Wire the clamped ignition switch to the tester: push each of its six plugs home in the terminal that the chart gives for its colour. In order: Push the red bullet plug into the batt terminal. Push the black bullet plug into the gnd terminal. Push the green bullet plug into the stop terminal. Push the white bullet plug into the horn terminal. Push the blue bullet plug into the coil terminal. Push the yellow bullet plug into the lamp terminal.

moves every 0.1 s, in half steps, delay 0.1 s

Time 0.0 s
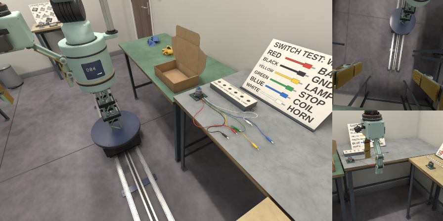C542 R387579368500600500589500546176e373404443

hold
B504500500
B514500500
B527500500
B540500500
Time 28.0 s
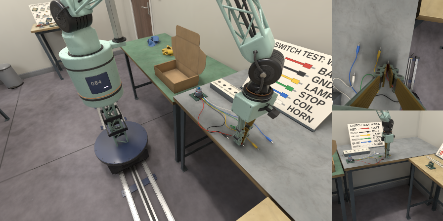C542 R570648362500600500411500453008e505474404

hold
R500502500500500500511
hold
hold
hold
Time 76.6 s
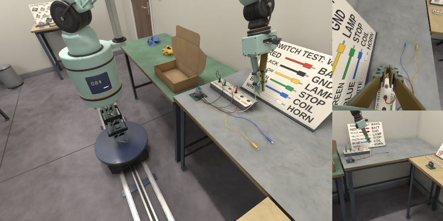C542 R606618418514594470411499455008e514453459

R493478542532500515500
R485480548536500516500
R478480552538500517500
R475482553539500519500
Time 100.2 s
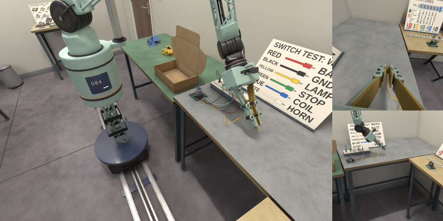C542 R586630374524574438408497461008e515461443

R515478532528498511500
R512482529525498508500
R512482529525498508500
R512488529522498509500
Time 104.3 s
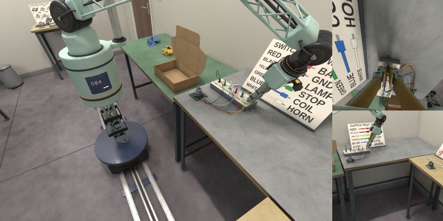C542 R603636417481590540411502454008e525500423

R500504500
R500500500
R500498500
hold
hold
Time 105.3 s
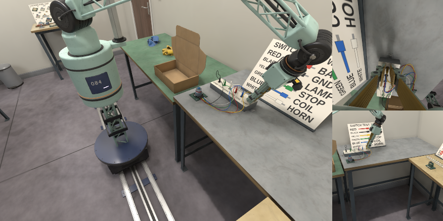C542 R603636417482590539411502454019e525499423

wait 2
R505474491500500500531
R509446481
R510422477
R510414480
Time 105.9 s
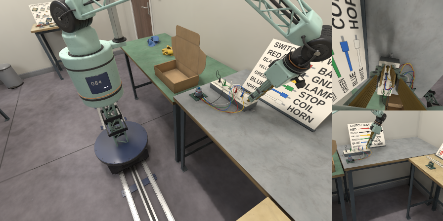C542 R604629414482590539411502454033e523495423

R509404484
R505402488
R504414493
R502434494
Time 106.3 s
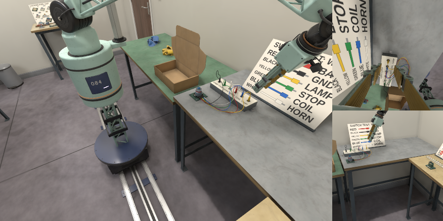C542 R606609411483591538411502454050e520486423

R503466497
R500490500
hold
hold
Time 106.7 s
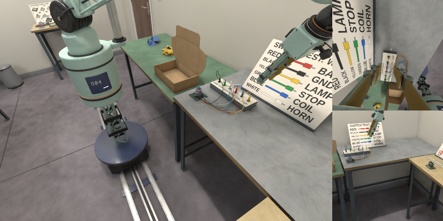C542 R606602411482591538411502454050e520485423

hold
hold
hold
hold
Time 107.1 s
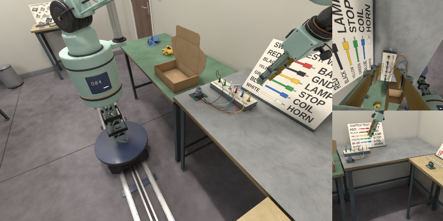C542 R606602411482590539411502454050e520485423

hold
hold
hold
hold
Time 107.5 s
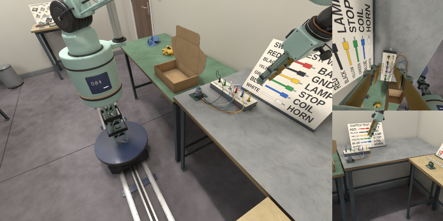C542 R606602411482590539411502454050e520485423

hold
hold
hold
hold
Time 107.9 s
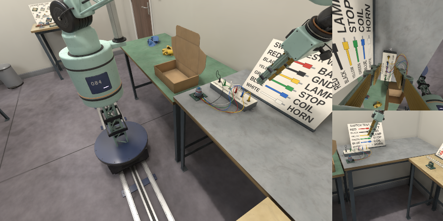C542 R606602411482590539411502454050e520485423

done
